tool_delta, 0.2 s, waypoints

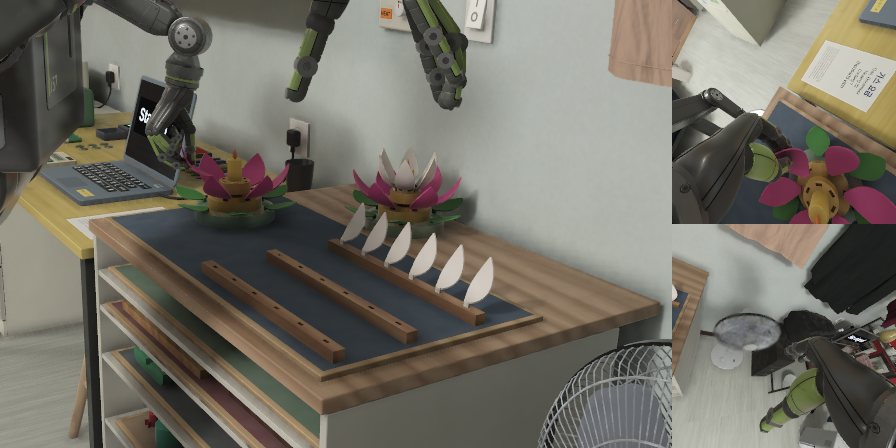R 32 106 711, 0 100 -1, 100 0 8, 96, tips 15 -12 123, 21 106 124, 4 106 125, -13 107 122, -28 104 102. L -256 376 1573, 43 90 9, 88 -43 19, 0, tips 14 -40 123, 23 -52 125, 5 -51 125, -10 -43 56, -22 -42 50. Base. Camera 493, 1 29 96, 100 -4 0

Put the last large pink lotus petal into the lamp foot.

R500500500 L499499503503500502500t500486494i498506497m500507496r500500500l500500500 B500500500
